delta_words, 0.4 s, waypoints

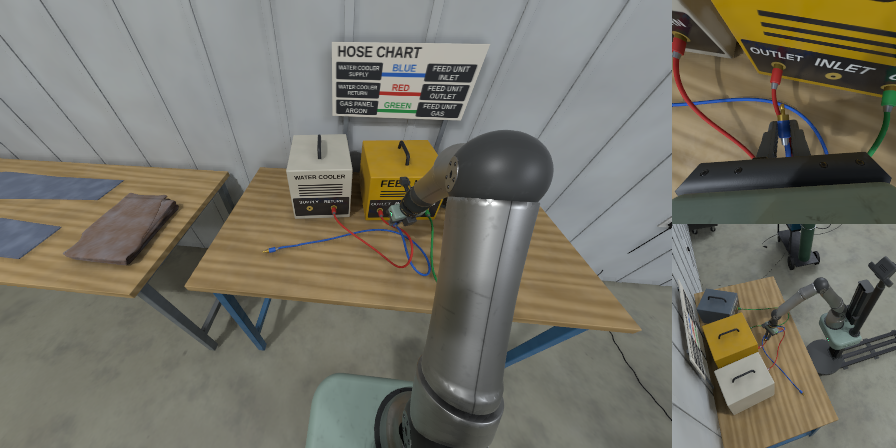R 215 580 584, -13 91 40, 95 0 30, 17. Camera 1515, 0 71 70, 100 0 0

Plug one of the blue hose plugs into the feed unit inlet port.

R right 54 down 20 away 44 cw 14 close 17
